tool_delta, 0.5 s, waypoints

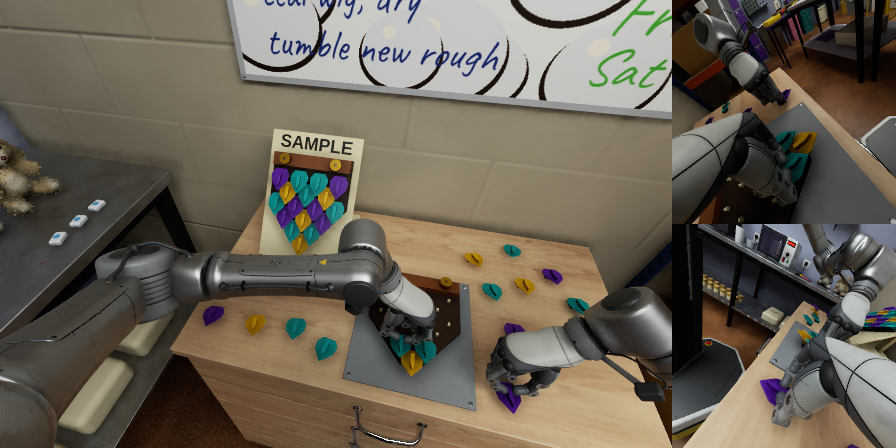R 304 618 218, -8 98 -16, -98 -5 19, 0, tips 18 39 122, 19 62 124, 7 47 79, -11 44 71. L 129 607 308, -8 100 -6, -97 -6 21, 0, tips 18 -37 121, 20 -57 121, 7 -48 67, -11 -47 60. Base. Camera 636, 0 69 72, 100 0 0

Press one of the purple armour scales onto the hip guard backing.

R500500498t503521491i504479488m500500496r500500498 L498515466501497501504t500502500i499493502m500501505r500502505 B500500500
